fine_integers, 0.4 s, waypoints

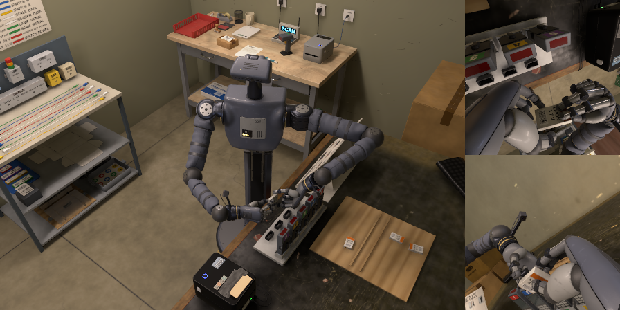R 468 123 1102, -74 66 -10, 64 75 18, 7, tips 15 32 124, 23 53 125, 7 54 124, -10 41 58, -21 40 52. L 436 146 1098, 2 -100 -9, -18 -9 98, 27, tips 15 -18 124, 15 -77 125, 7 -44 66, -10 -42 58, -22 -41 53. Base. Camera 1592 205 2362, -74 -16 -66, -17 98 -4
46787,12335,110164,-4627,-16561,-6815,723,1455,3158,12439,2337,5349,12542,666,5414,12446,-962,4111,5770,-2107,3964,5249,43573,14563,109831,16556,-1390,1538,2689,1523,-1843,12406,1519,-7692,12520,663,-4374,6562,-997,-4170,5779,-2165,-4087,5263,0,0,0

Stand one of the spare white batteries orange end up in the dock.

45506,13056,108162,-5258,-19482,-6515,0,1726,5176,11749,2119,4349,12146,539,4613,12026,-1043,4287,5570,-2088,4015,5199,43302,19953,109662,17130,-632,1580,2872,1535,-1683,12406,1515,-7694,12523,663,-4326,7258,-1002,-4048,6274,-2153,-3953,5726,3,0,1
